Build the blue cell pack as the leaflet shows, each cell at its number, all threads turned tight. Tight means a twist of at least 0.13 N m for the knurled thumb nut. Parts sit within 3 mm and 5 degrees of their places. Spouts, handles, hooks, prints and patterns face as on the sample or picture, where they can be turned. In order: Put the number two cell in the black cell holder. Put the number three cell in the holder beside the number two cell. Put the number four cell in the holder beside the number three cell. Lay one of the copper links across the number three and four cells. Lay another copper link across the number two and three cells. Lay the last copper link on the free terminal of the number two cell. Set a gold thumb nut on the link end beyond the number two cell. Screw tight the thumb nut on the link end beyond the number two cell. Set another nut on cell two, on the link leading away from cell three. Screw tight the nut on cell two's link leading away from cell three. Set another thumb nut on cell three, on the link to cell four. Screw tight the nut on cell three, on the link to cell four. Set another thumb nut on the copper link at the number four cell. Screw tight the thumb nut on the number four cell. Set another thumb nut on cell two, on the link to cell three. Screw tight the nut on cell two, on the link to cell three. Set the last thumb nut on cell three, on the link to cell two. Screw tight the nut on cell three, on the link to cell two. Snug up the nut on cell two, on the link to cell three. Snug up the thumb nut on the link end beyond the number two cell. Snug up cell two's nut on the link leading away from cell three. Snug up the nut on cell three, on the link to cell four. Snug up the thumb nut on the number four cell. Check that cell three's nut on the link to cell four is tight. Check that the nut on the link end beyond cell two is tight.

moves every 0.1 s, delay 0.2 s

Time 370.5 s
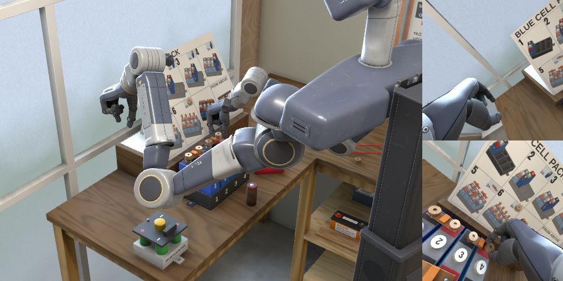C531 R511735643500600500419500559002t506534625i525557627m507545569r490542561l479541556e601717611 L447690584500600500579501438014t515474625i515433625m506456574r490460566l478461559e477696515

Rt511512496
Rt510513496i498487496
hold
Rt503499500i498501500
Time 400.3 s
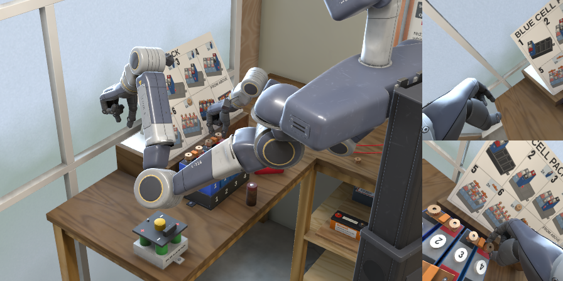C531 R511735643500600500419500559002t504535624i525559626m507545569r490542561l479541556e602718611 L447690584500600500579501438014t515474625i515433625m506456574r490460566l478461559e477696515

Rt498500500i503500500
Rt497502500i503498500
Rt498503500i502497500
Rt502505500i499495499
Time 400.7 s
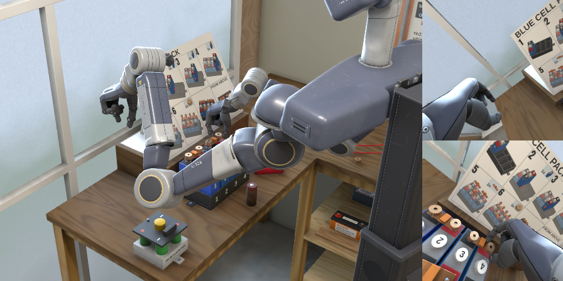C531 R511735643500600500419500559007t503531624i528560626m507545569r490542561l479541556e602718611 L447690584500600500579501438014t515474625i515433625m506456574r490460566l478461559e477696515

Rt507509500i495490498
Rt510512498i493486496
Rt511508499i494489497
hold
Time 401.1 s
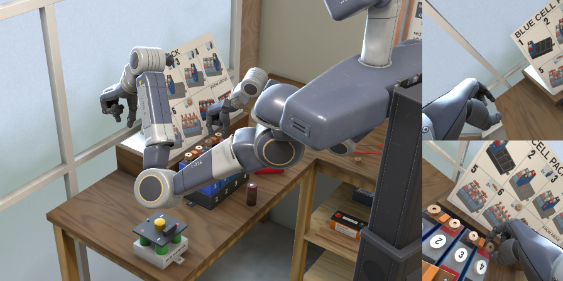C531 R511735643500600500420500559000t504536624i528557626m507545569r490542561l479541556e601718611 L447690584500600500579501438014t515474625i515433625m506456574r490460566l478461559e477696515

hold
hold
Ri496490496
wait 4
Rt507509498i496488496
Rt504504500i499494498
Rt499497500i502501499
Rt498495500i503503499
Rt501493501i499504500
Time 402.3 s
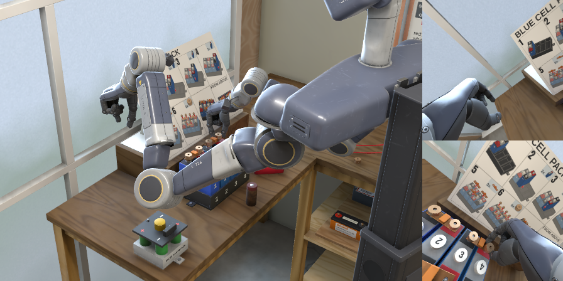C531 R511735643500600500419500559000t504536624i526558626m507545569r490542561l479541556e601718611 L447690584500600500579501438014t515474625i515433625m506456574r490460566l478461559e477696515

Rt506493500i494505500
Rt511494500i490505500
Rt511496500i490503500
Rt499501500i501500500m500500501
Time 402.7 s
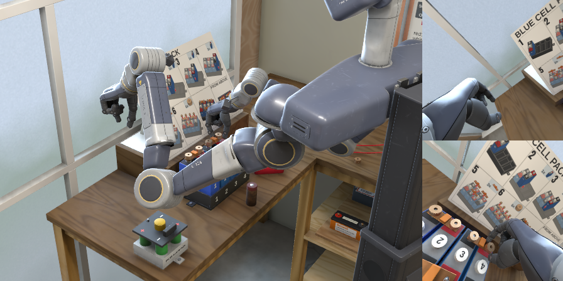C531 R511735642500600500419500559010t507529625i524562626m507545569r490542561l479541556e601718611 L448690584500600500579501438014t515474625i515433625m506456574r490460566l478461559e477696515

Rt502501500i497502500m499499504r500499503l500500501
Rm499499505r500498504l500500502
Rt504506500i495498500r500498504l500498503
Rt502506500i498495500
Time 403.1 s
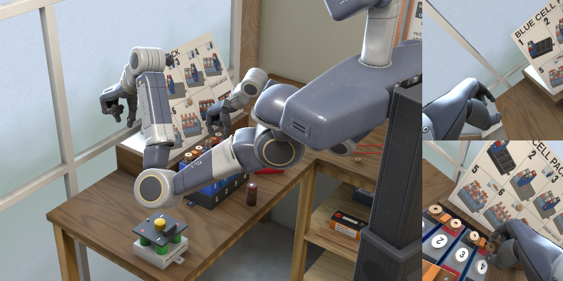C531 R511735642500600500419500559012t512528625i519565626m506544572r490541563l479541557e601718611 L447690584500600500579501438014t515474625i515433625m506456574r490460566l478461559e477696515

Ri500494500r500500501
Rt501500500
Rt501506498i501494498m500500499
R501500500t501511497i501490497m500500497r500501498l501501498
Rt502515496i502487496r500500497
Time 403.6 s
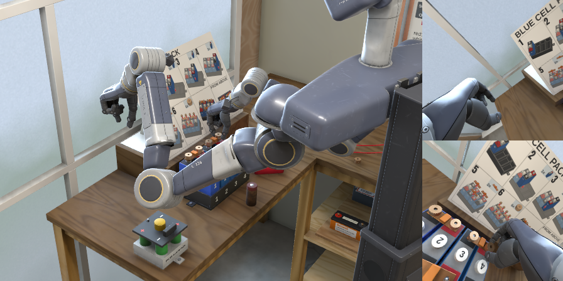C531 R511735643500600500419500559009t515530625i516563626m506544574r490540566l478539559e601718611 L447690584500600500579501438014t515474625i515433625m506456574r490460566l478461559e477696515

Ri502488496m500500497l501501497
Rm500500497r500500497
Rt501510497i501492497m500500497r500500497l500500498
Rt501507498i501495498m500500497r500500497l500500498
Rm500500497r500500497l500500498
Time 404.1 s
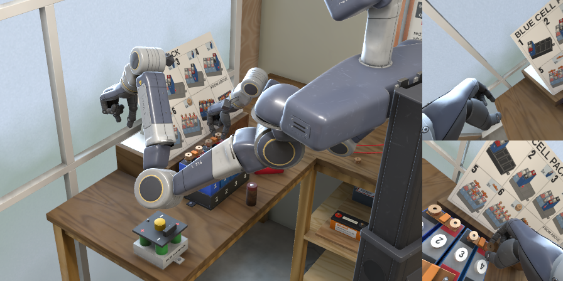C531 R511735643500600500419500559007t515531625i516561626m506544570r490540562l479540556e602718611 L448690584500600500579501438014t515474625i515433625m506456574r490460566l478461559e477696515

Rr500501498l500501498
Ri500494499
hold
hold
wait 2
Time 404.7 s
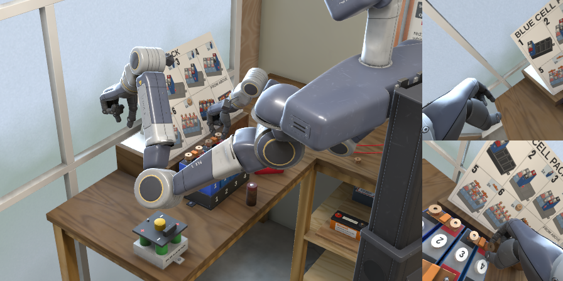C531 R511735643500600500419500559008t514531625i515562626m506544567r490541559l479541553e601718611 L448690584500600500579501438014t515474625i515433625m506456574r490460566l478461559e477696515

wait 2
Ri501493498m500500501r500500501l500500501
Rt500496500i500504500m500500502r500500502l500500502
Rt498495500i501505500m500500503r500500503
Rt494497500i506504500m500500503l500499502
Rt489501500i511499500m500500503r500500502l501499502
Rt487506500i513494500r500499502
Rt490508500i509493500m500500502
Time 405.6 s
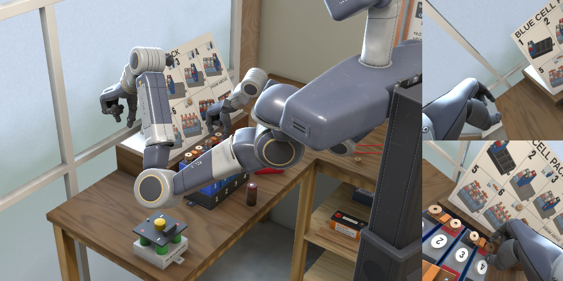C531 R511735643500600500419500559014t511527625i519566626m506544570r490541562l478540556e601718611 L447690584500600500579501438014t515474625i515433625m506456574r490460566l478461559e477696515

Rt498509500i502492499r500500502l500500501
Rt506511499i496489498m500500502
Rt511513498i493486496l500500501
Rt511507499i495490497r500500501
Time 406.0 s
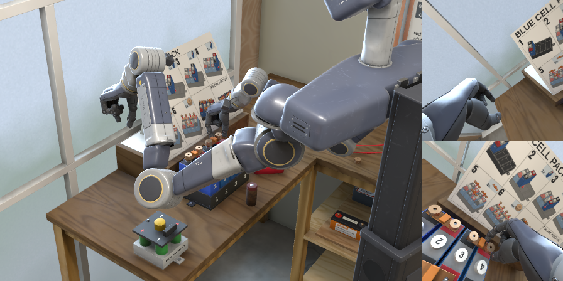C531 R511735643500600500419500559002t500535625i530560626m506544572r490540564l479540557e601718611 L447690584500600500579501438014t515474625i515433625m506456574r490460566l478461559e477696515

Ri495492497l500500501
Rt510505499
Rt510506498i494491496
Rt511507498i494491496
